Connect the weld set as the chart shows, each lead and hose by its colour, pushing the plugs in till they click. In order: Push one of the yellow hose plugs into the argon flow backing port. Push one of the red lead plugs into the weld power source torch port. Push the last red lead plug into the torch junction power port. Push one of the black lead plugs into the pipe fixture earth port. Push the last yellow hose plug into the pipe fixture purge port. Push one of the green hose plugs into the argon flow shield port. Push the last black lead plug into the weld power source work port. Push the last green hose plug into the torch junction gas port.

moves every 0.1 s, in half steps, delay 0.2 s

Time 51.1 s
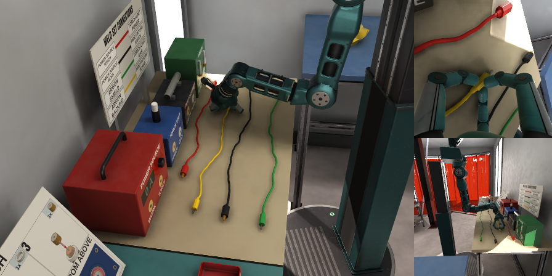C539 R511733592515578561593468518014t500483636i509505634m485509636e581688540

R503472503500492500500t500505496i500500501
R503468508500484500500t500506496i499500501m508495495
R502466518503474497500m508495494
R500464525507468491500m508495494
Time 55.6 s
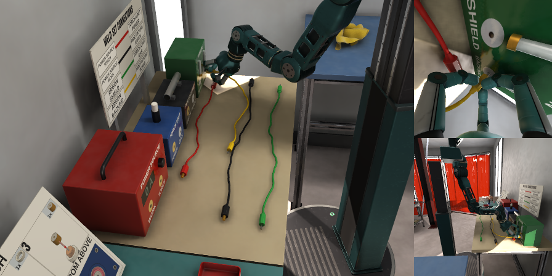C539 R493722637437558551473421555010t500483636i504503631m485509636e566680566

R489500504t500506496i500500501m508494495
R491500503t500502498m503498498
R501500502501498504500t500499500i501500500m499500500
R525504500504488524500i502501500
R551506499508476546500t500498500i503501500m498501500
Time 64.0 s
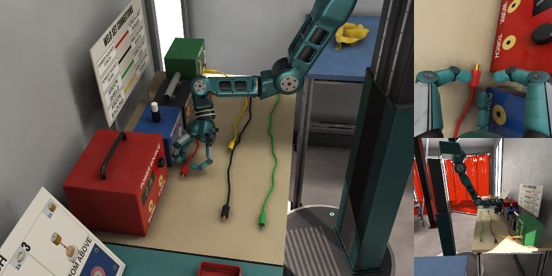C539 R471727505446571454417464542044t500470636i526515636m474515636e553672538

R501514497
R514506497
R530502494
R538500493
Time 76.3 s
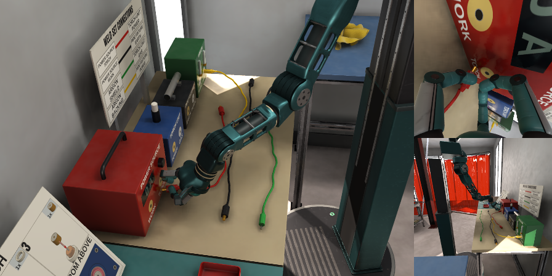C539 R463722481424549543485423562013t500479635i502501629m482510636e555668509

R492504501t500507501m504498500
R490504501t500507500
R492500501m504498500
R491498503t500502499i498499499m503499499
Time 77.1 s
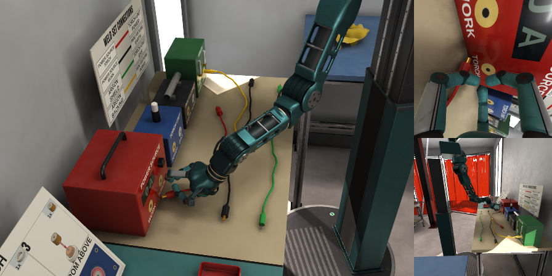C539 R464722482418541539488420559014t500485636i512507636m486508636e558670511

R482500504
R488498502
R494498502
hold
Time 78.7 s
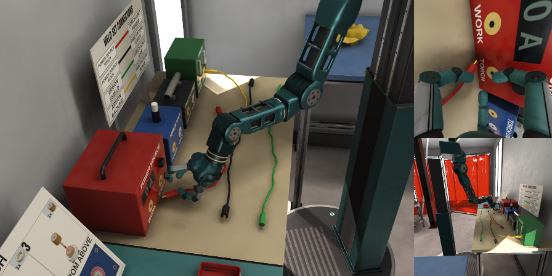C539 R466722480422562506455438565038t500473636i523514636m477513636e561673520

R499510496474470480500
R497508499477474483500
R498506501482480485500
R498504501488486489500
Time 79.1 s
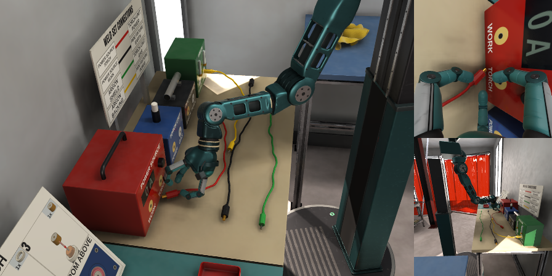C539 R467725478434572477434459562038t500473636i523514636m477513636e555672524

R501504502494492494500
hold
hold
hold
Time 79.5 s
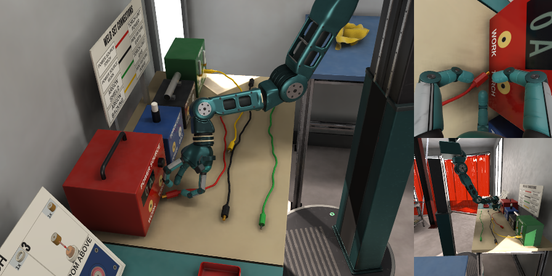C539 R467726478440573469427466560038t500473636i523514636m477513636e552671526

R489508504500504500500
R477518508501508497500
R479524505
R487524500
R495520498
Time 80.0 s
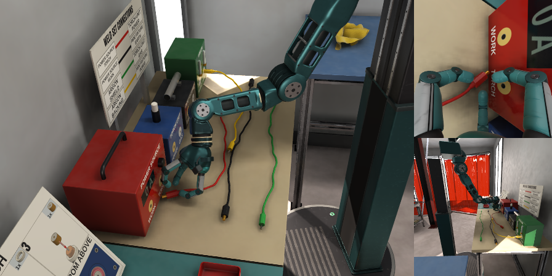C539 R465727479439574470429466562038t500473636i523514636m477513636e550669525

R497512499t500504500i498499500m502499500
R500508500t500506500i496498500m504498500
R502506499i496498500
R500506500t500504500i496498500m504498500
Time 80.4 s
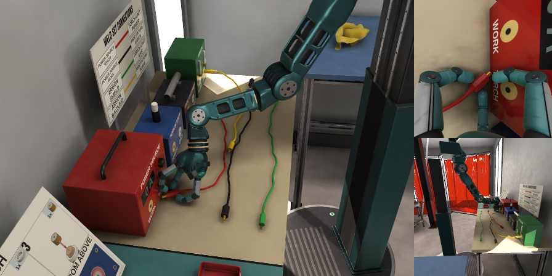C539 R463732479439574471429466562035t500475637i523513636m477513636e547668524

R500506500i496498500m504498500
R500506500t500503500i496498500m504498500
R500508500t500503500i496498500m504498500
Rt500499500i496498500m499500500
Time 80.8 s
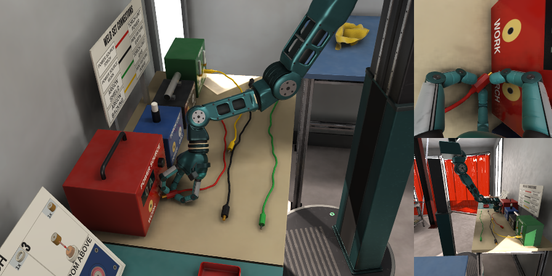C539 R463732478439574471429466562025t500480636i518510636m482510636e547668524

Rt500498500i496498500
Ri496497500
Rt500500501i499500500m501500500
Rt500503499i497498498m504498498
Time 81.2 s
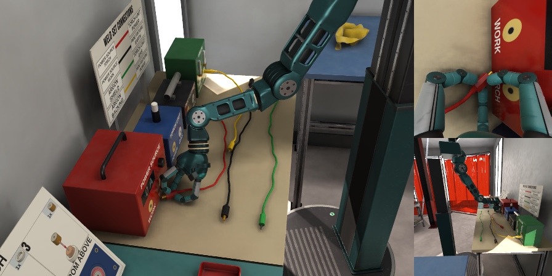C539 R463732478439574471429466562021t500480636i514508637m482510636e546667524

Rt500504498i496498497m505497498
hold
Rt500503498i495497497m505497497
Rt500504498m506497497
Rm507496496
Rt500505497i495497498m508496495
hold
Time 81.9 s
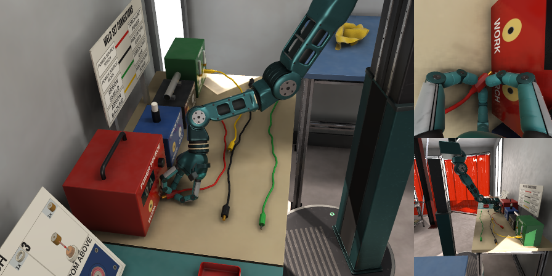C539 R463732479439574471429466562019t500481636i512507634m483510636e546667524

Rt500506496i495497498m509495494
R502500499t500507496i494497498m510494493
R502494499t500507495
R500486500t500508495m511493492
R502478499t500507496i496498499m510494493
R508472497505506502500
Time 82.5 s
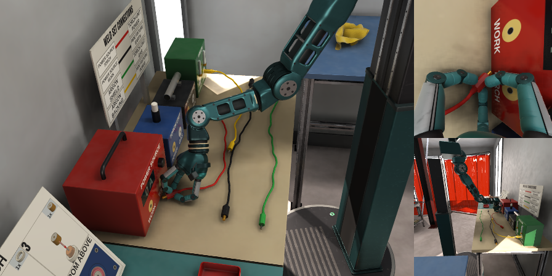C539 R463732478439574471429466562017t500481636i511506634m483510636e547668524

R516470492510512505500
R520472491517518507500i497499499
R521474493520524510500
R517480500526532514500
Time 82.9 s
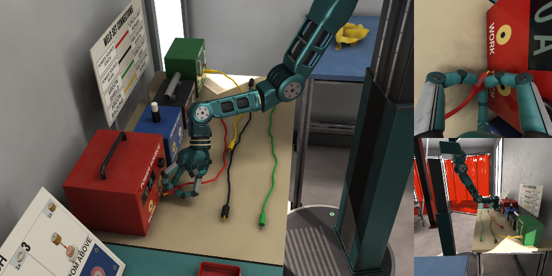C539 R465726478437574478433462564017t500481636i510506635m483510637e553671523

R511484507527536516500
R506488506528538518500m510493492
R504490505528536518500i498499499m510493492
R501494504526534518500t500507495i497499499m510493491
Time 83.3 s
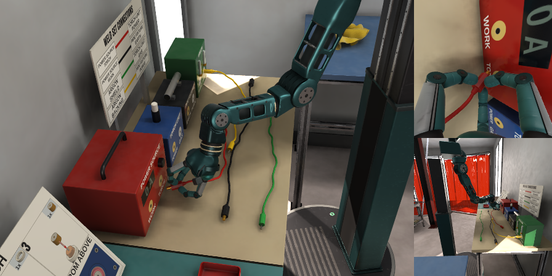C539 R468722479429570504450446568017t500481636i510506635m483510637e558672520

R496498506522530515500i498499499m510493491
R491502503517522511500i497499499m511492491
R489504500512514509500t500508494i495498498m512491490
R494504500506508506500i497499499m511492491
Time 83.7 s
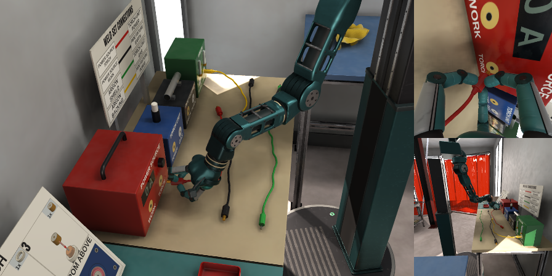C539 R468721481425558534475429566017t500481636i510506635m483510636e558671513

Rt500507495i498500500m510492491
Ri498500500m510492491
Ri498500500m510492491
Ri498500500m510492491
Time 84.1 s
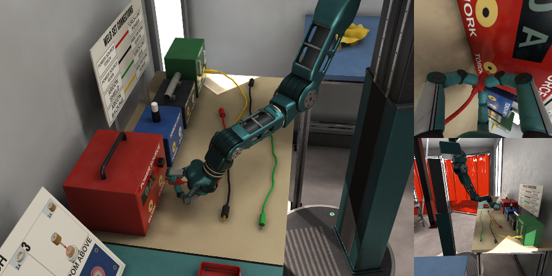C539 R466721481426552542483424563017t500481636i510506635m483510636e556669510

R496502499i498500500m510492491
R493502498500498500500i499500500m510492491
R490500497501496502500m510492491
R491502499m510492491
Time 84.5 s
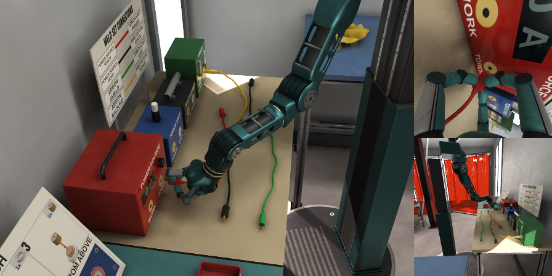C539 R466722481426552542483424563017t500481636i510506635m483510636e556668509

R491502505m510492490
R493504509m510491490
R494504508i499500501m510491491
R494504506i499500501m510491491
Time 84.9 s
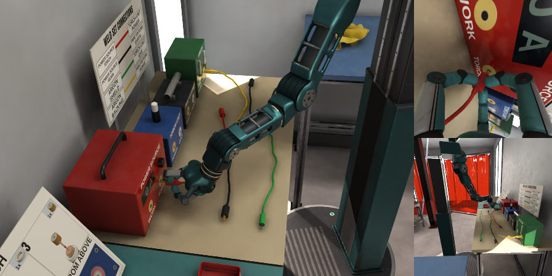C539 R464722481424551541482424562017t500481636i510506635m483510636e555668509

R491500503m510491491
R487498500m510491491
Rt500508494i497499499m511491489
Rt500507495i498500500m511491490
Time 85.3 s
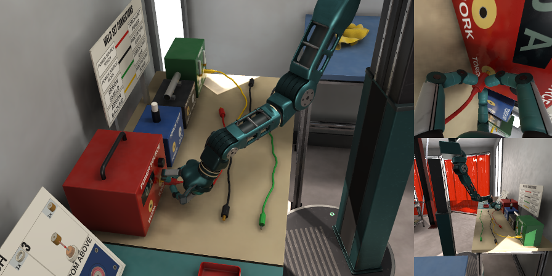C539 R462722482424551541482424562018t500481636i511506636m483510636e554668510

R494500500t500508494i496499499m512490489
Rt500509494i495498498m513490489
Ri494498498m513489488
Ri494498498m513489488
R492500501t500510493m513489488
R490500501t500507495i496498498m510492491
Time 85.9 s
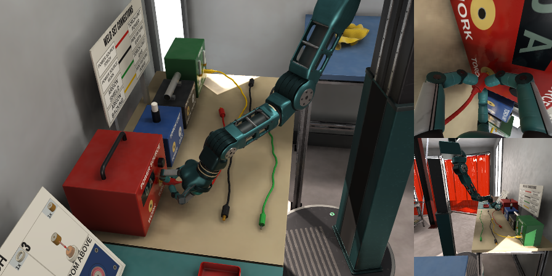C539 R462722482424551541482424562018t500481636i511506635m483510636e553667509

R494500502t500503498i498499499m504497497
R504500499501498502500t500499500i501500500m499500500
R524502496502494512500t500498500i501501500
R545502495503492520500t500498500i502501500m498501500
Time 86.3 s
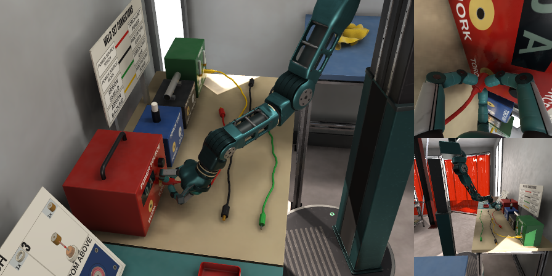C539 R461722482424551541482424562018t500481636i511506635m483510636e553667509

R537502497504494518500t500497500i503502500m498501500
R513498500501498508500t500504500i501501501m502499500
R496500499t500506500m504498500
R492502501
